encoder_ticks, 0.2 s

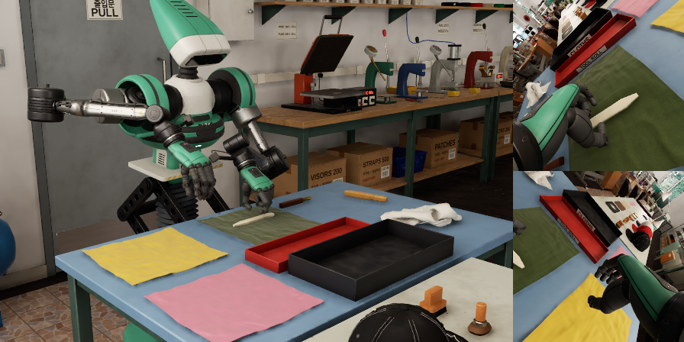R joints 54 100 -46 128 80 -52 27, 439 -336 147, 0 1 -100, 98 17 0, 40, tips 15 20 124, 21 74 126, 4 74 126, -12 75 122, -27 77 109. L joints 41 7 -62 112 3 -99 57, 418 -85 23, 0 -1 -100, -99 13 0, 23, tips 17 -20 106, 17 -73 108, 7 -43 74, -10 -40 66, -21 -39 59. Torso joints 229. Base. Camera 1519 -1347 555, -64 73 -23, 76 65 -1
2663,3188,1524,3509,2961,1461,2353,40,15,20,124,21,74,126,4,74,126,-12,75,122,-27,77,109,2516,2133,1347,3320,2077,921,2693,23,17,-20,106,17,-73,108,7,-43,74,-10,-40,66,-21,-39,59,229,0,0,2048

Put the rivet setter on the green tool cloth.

2663,3188,1524,3509,2960,1460,2354,40,15,20,124,21,74,126,4,75,126,-12,75,122,-27,76,109,2517,2159,1376,3375,2099,886,2673,23,17,-21,106,17,-73,108,7,-43,73,-10,-40,66,-21,-39,59,229,0,0,2048
